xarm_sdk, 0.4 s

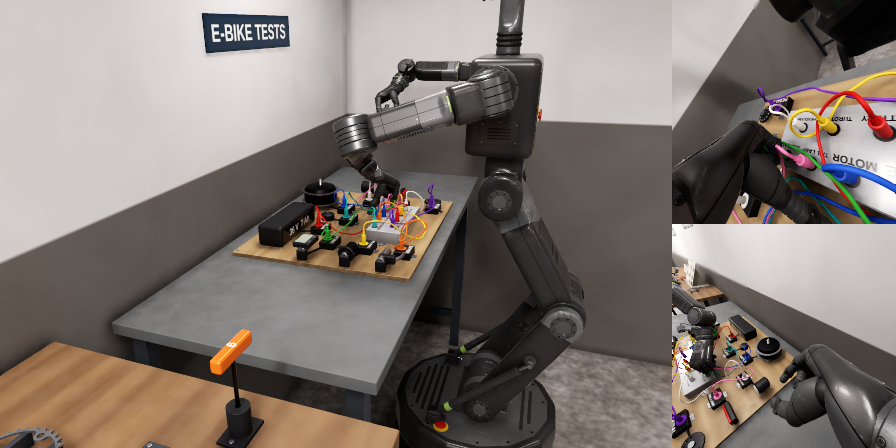R 428 -401 1114, -29 50 -82, 86 50 1, 12, tips 15 28 124, 15 66 125, 6 43 74, -10 40 66, -21 39 59. L 332 -62 873, 8 -17 -98, 70 71 -6, 56, tips 38 31 112, 19 -40 62, 5 -40 65, -10 -37 59, -21 -37 54. Base. Camera -111 1498 1421, 35 -87 -35, -93 -36 -2
right.set_servo_cartesian([428.4, -400.5, 1113.7, 179.6, -35.0, 120.5])
right.set_gripper_position(109)
right.move_thumb(15.3, 27.6, 123.8)
right.move_index(15.4, 66.4, 125.1)
right.move_middle(6.4, 43.3, 74.0)
right.move_ring(-10.0, 40.4, 66.2)
right.move_little(-21.3, 39.3, 59.5)
left.set_servo_cartesian([331.6, -61.9, 873.4, -176.2, 9.9, 136.3])
left.set_gripper_position(496)
left.move_thumb(38.4, 31.1, 112.4)
left.move_index(18.9, -39.7, 61.7)
left.move_middle(4.7, -40.0, 65.4)
left.move_ring(-9.5, -37.4, 59.0)
left.move_little(-21.0, -37.5, 54.5)
base.move(0.0, 0.0, 0.0)

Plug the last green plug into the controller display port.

right.set_servo_cartesian([428.6, -400.5, 1113.5, 179.7, -35.0, 120.5])
right.move_thumb(15.4, 27.5, 123.8)
right.move_index(15.3, 66.6, 125.1)
right.move_middle(6.3, 43.3, 74.1)
right.move_ring(-10.1, 40.5, 65.7)
right.move_little(-20.8, 39.5, 59.5)
left.set_servo_cartesian([330.4, -58.0, 862.5, -176.7, 9.6, 136.2])
left.set_gripper_position(501)
left.move_thumb(38.3, 31.2, 112.4)
left.move_index(18.5, -38.7, 61.3)
left.move_middle(4.2, -40.7, 66.6)
left.move_ring(-9.6, -37.5, 58.6)
left.move_little(-20.7, -37.8, 55.4)
